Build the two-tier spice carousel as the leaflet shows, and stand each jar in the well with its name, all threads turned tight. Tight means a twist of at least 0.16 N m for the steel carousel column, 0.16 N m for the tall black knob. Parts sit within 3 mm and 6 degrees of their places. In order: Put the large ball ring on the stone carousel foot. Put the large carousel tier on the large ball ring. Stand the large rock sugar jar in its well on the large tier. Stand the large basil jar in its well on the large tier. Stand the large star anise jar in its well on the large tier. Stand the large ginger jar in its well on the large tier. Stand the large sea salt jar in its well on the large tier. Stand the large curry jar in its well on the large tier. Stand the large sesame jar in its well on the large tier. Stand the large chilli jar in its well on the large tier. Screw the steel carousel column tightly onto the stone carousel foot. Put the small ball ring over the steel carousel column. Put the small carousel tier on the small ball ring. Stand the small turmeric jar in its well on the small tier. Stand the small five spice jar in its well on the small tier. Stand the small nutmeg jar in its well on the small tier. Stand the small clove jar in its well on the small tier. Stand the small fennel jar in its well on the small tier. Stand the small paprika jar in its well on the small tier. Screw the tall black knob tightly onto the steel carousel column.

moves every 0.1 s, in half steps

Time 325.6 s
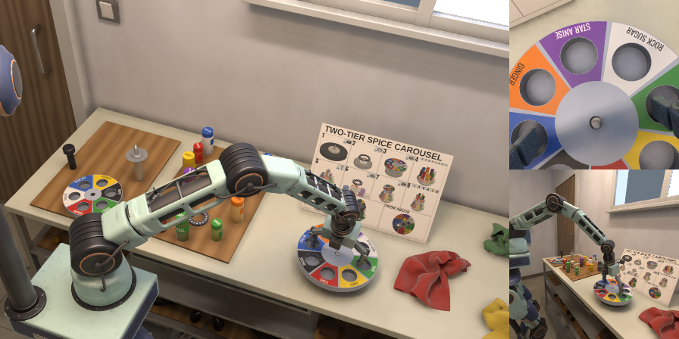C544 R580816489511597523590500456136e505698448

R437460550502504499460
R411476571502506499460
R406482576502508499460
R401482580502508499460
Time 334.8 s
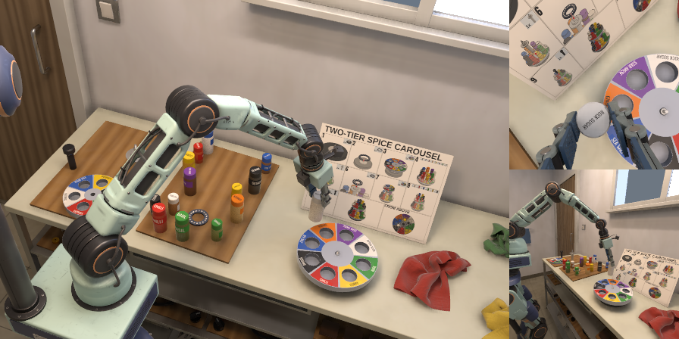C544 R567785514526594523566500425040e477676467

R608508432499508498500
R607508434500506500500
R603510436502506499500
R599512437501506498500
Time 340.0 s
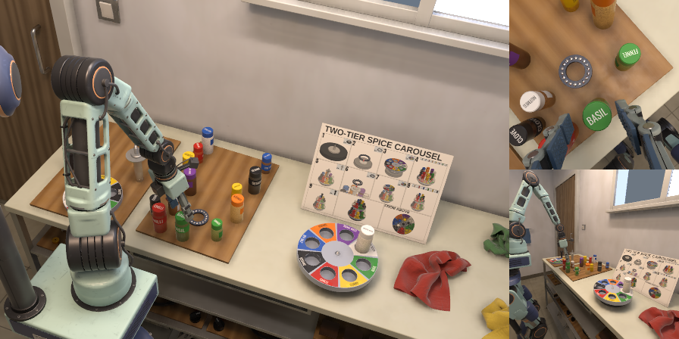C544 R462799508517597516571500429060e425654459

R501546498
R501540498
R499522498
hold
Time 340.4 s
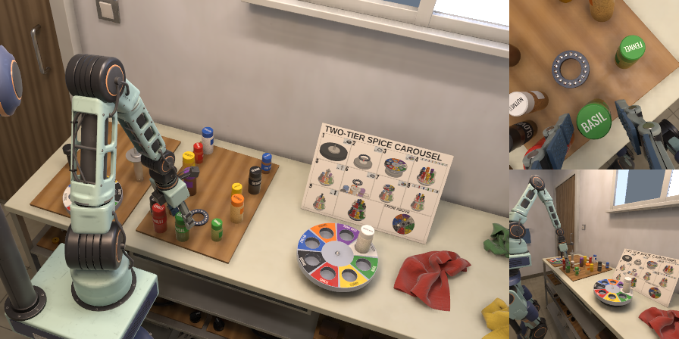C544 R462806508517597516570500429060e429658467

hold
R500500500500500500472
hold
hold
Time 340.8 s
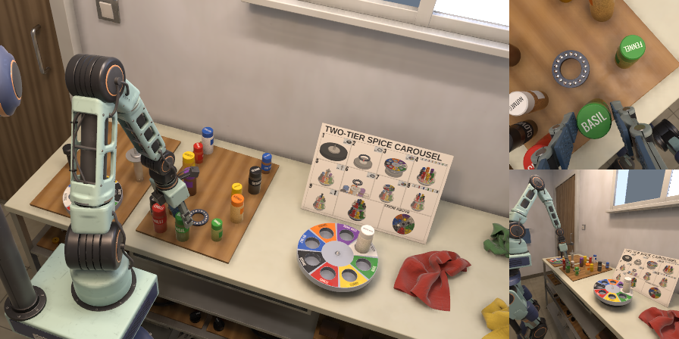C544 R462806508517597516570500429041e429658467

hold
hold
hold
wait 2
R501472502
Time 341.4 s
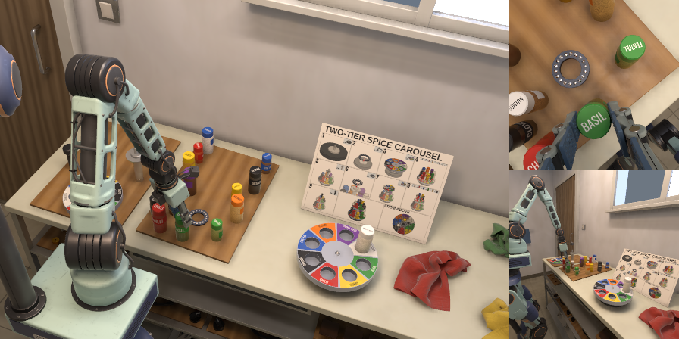C544 R462806508517597516570500429040e429658467

R501438502
R506406498
R519394495500500500500
R555404488500502500500
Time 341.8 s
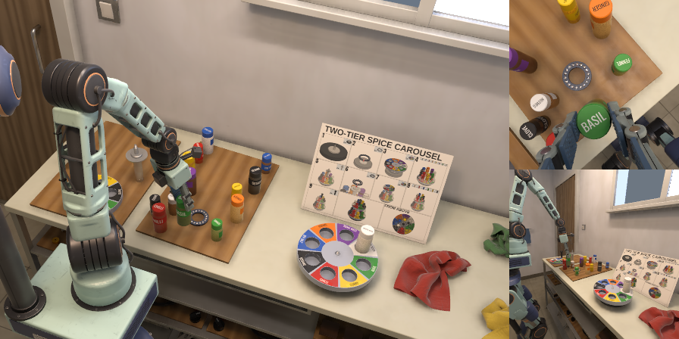C544 R465785507516597517571501429040e425650448

R589434478500504500500
R612466477500506500500
R619492475499506498500
R624504475499506496500
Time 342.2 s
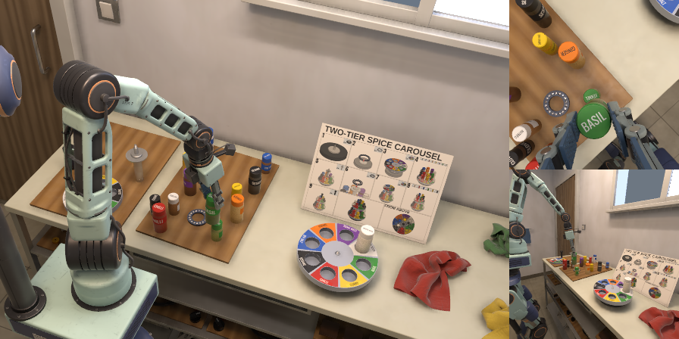C544 R486778503516597516568501427040e431650445

R628506474499506496500
R623506474499506498500
R623506472499506498500
R623506472499506498500
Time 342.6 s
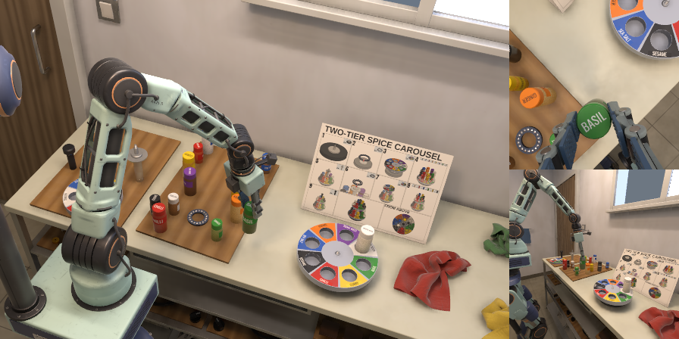C544 R517780496517597515565500424040e442654456

R625506473501506498500
R623504474501506498500
R623504472e574540528
R621504472499504498500
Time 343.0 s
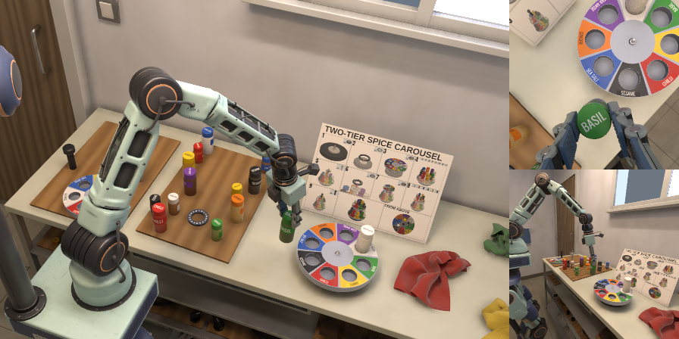C544 R544781491517597514562501422040e459663463

R621504474499506498500
R623504474501508498500
R623506474501506498500
R619506475501506498500
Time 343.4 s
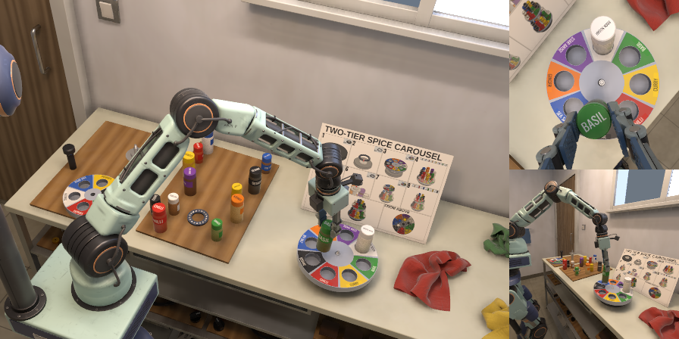C544 R571783485517598513558501419040e478676466

R619504475501506496500
R621506474501506496500
R610512477501506498500
R574528484
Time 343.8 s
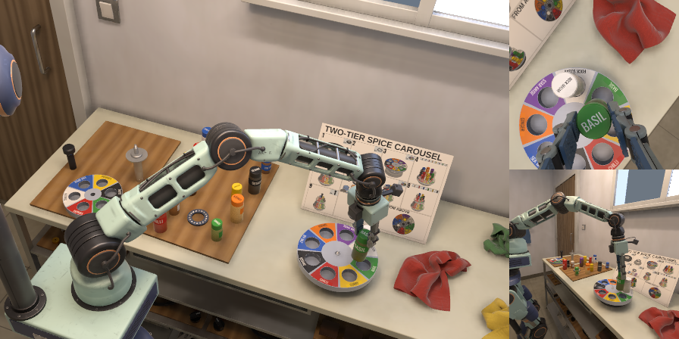C544 R596786480518598513555501416040e497694462

R535540493
R510526499
hold
hold
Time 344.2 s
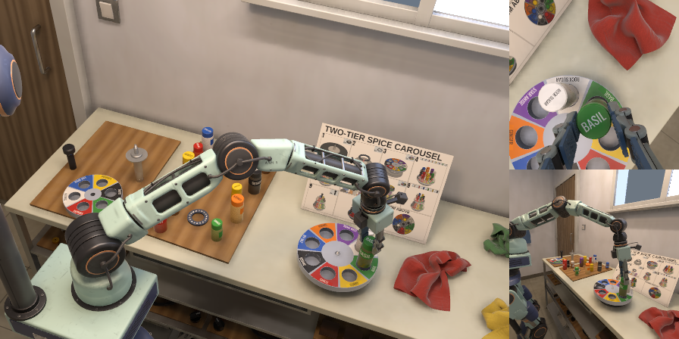C544 R598791479519597513555501416040e501700460

hold
hold
hold
R502512501
R504526501
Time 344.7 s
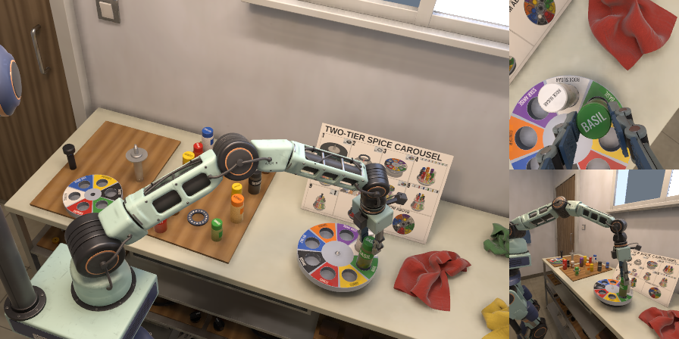C544 R598791479519597513555501416040e501700460

R504534501
R502528499
R498514501
hold
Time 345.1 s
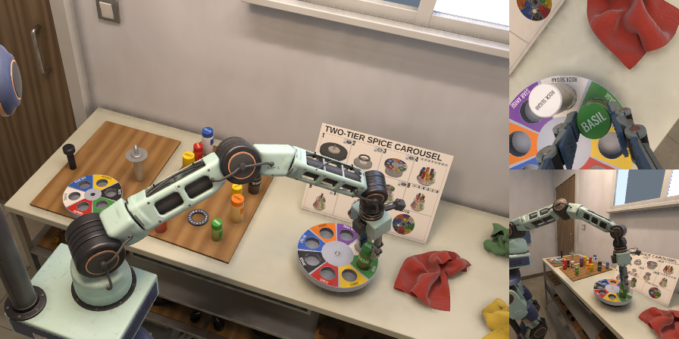C544 R599797480519597513555501416040e502703460

R500500500
hold
hold
hold
R500500500498500501513
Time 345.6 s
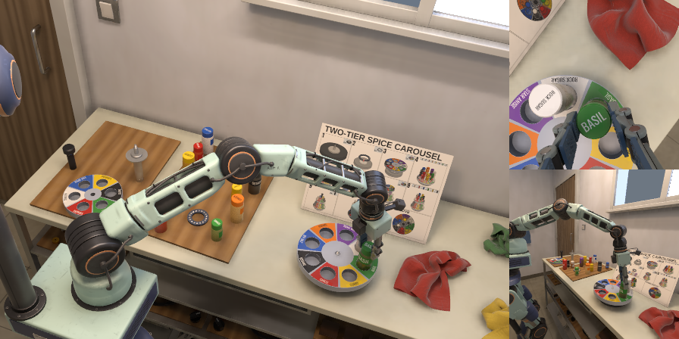C544 R599797480519597513555501416040e502703460

hold
hold
hold
hold
hold
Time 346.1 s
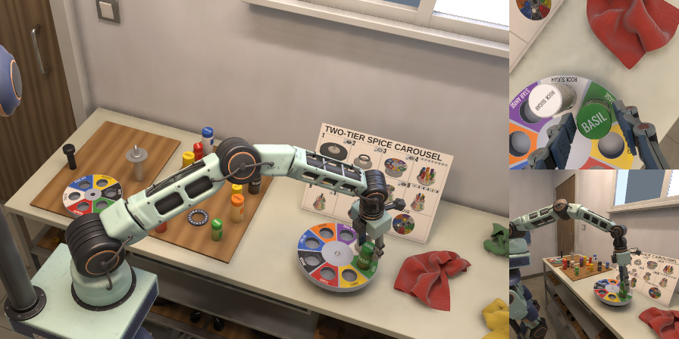C544 R599797480519597513555500416053e502703461

R498484501
R498456501e488482503
R478438512500500500507e473460513
R447438533e449434526
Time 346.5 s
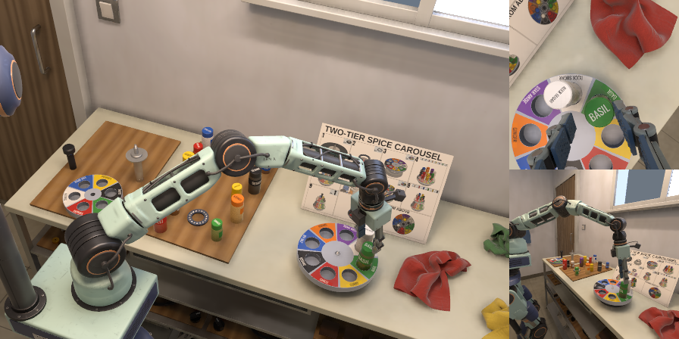C544 R595788481519597513555500416057e499699462

R418454549500498500500e429422535
R401486557
R394508561
R389512567498498501500
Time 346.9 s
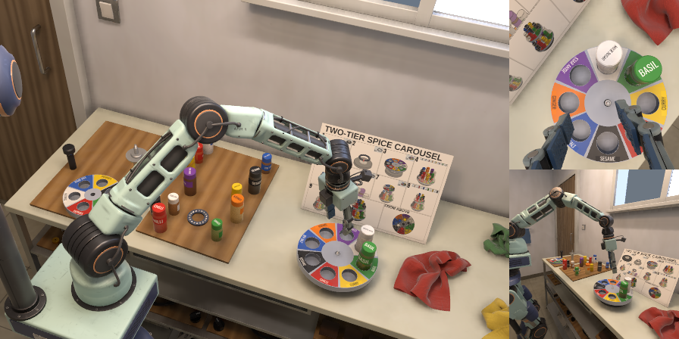C544 R573785494520597513556500417060e483683470

R391510564
R390512562501498502500
R391512564501498502500
R391510564
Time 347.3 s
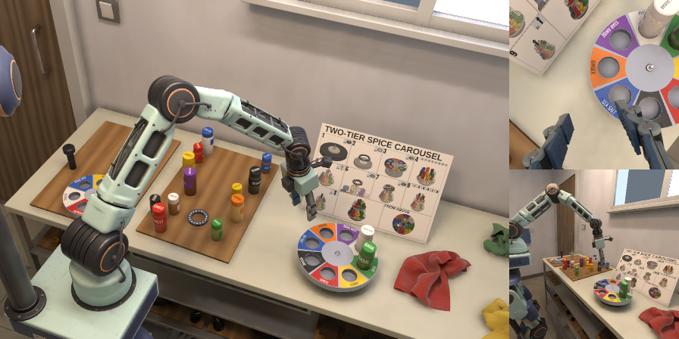C544 R552787506520597514557500418060e466674475

R391510564499498502500e429482523
R391512564e429486523
R394512561e433488520
R391512564501498502500e432490518
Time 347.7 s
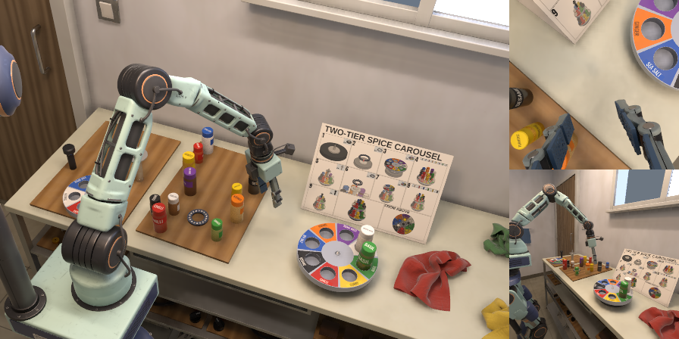C544 R525790522519597513557500418060e450670479

R395510563
R393512564500498500500
R392512562
R392510562501498502500
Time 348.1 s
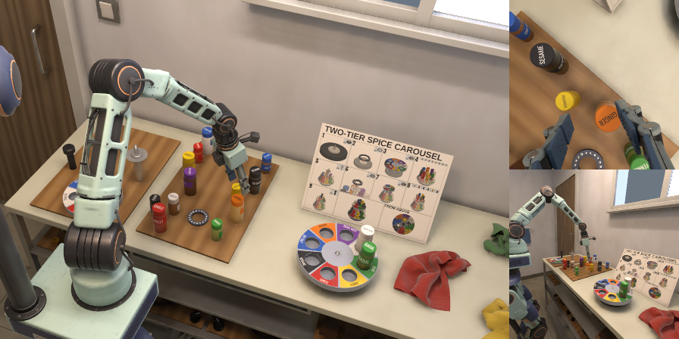C544 R500792536519597514558500419060e435669483

R395510563501498502500
R395512563
R391512564500498500500
R392510562e432522516
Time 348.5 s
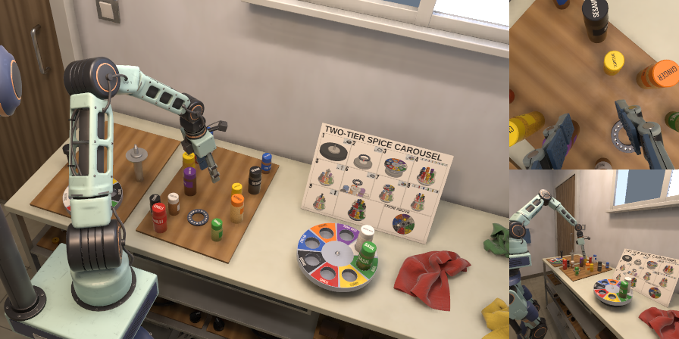C544 R480794548519597514559500419060e421672486

R407510554501498502500e441522513
R430508541
R459504525
hold
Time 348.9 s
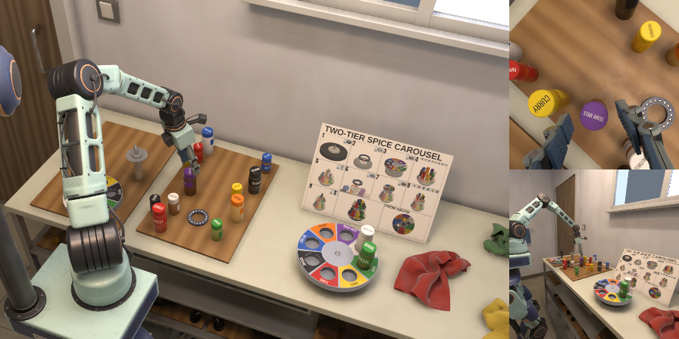C544 R464796557519597514560500420060e411676488

R498500501
R500500500
R500500500500498500500
R500510500
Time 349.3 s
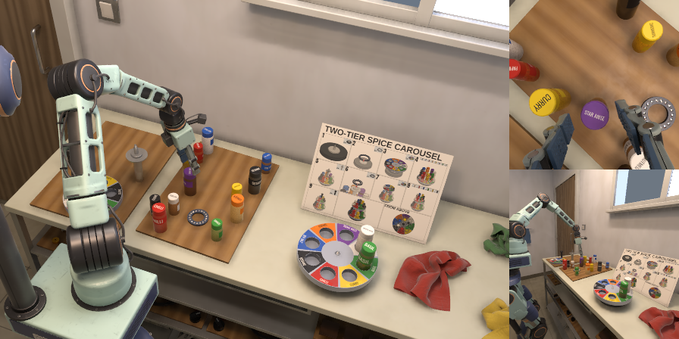C544 R463796557518597514560500420060e411676488

R498530501
R498544501
R500544500
R500532500
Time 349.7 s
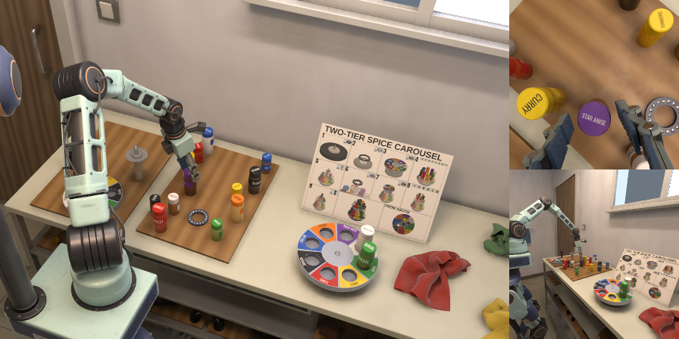C544 R463805557518597514560500420060e412680492

R500514500
hold
hold
R500500500500500500472
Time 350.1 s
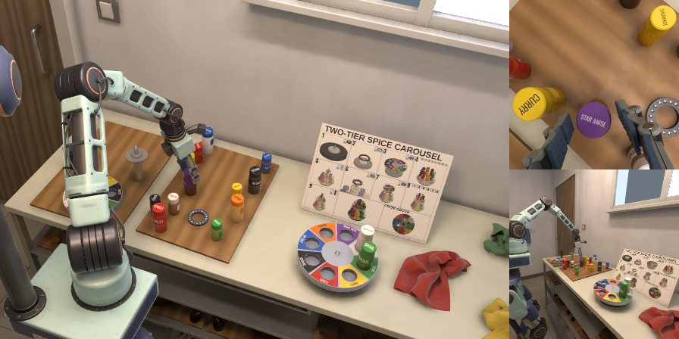C544 R463806557519597514561500420060e412681492

hold
hold
hold
hold
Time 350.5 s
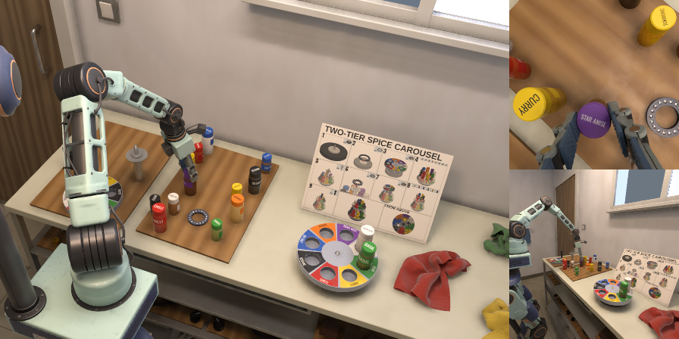C544 R463806557519597514560500420039e412681493

hold
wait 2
R500470500
R500438500
R502404499
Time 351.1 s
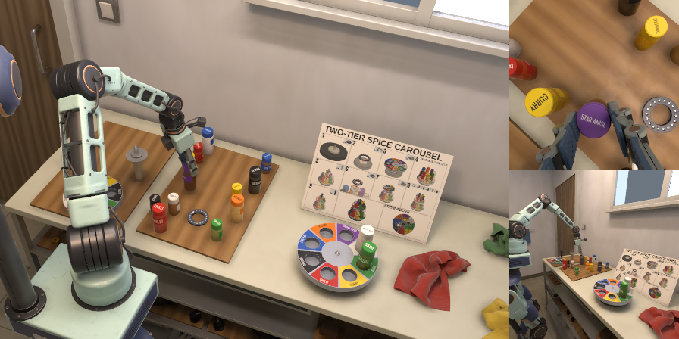C544 R463797557518597514561500420039e411677490

R506386498
R524382489
R550396478500502500500
R584436467500510500500e530480482
